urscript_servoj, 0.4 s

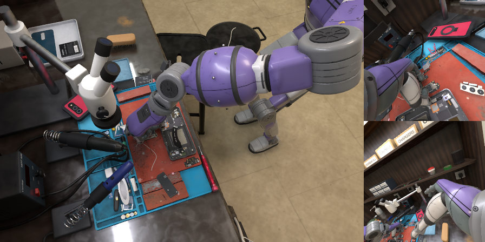R joints 83 52 -10 120 -105 68 -106, 546 -156 328, 21 85 -47, 98 -17 13, 96, tips 15 -12 123, 21 106 124, 4 106 125, -13 107 122. L joints -40 141 52 81 82 -43 51, 655 232 9, -14 0 -99, -99 -2 14, 13, tips 17 -27 106, 18 -66 107, 6 -43 74, -10 -40 66. Torso joints 280. Camera 692 598 676, -18 -48 -86, -95 32 1
servoj([1.4562, 0.9027, -0.1783, 2.0952, -1.8357, 1.1800, -1.8532]) # right
rq_move(0) # right
set_thumb([0.015, -0.012, 0.123]) # right
set_index([0.021, 0.106, 0.124]) # right
set_middle([0.004, 0.106, 0.125]) # right
set_ring([-0.013, 0.107, 0.122]) # right
servoj([-0.6997, 2.4635, 0.9103, 1.4094, 1.4393, -0.7441, 0.8857]) # left
rq_move(221) # left
set_thumb([0.017, -0.027, 0.106]) # left
set_index([0.018, -0.066, 0.107]) # left
set_middle([0.006, -0.043, 0.074]) # left
set_ring([-0.010, -0.040, 0.066]) # left
set_torso([0.280])

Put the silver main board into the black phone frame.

servoj([1.4569, 0.9022, -0.1791, 2.0941, -1.8360, 1.1801, -1.8536]) # right
servoj([-0.7049, 2.4328, 0.9075, 1.3877, 1.4659, -0.7329, 0.8230]) # left
rq_move(217) # left
set_thumb([0.017, -0.026, 0.106]) # left
set_index([0.017, -0.068, 0.108]) # left
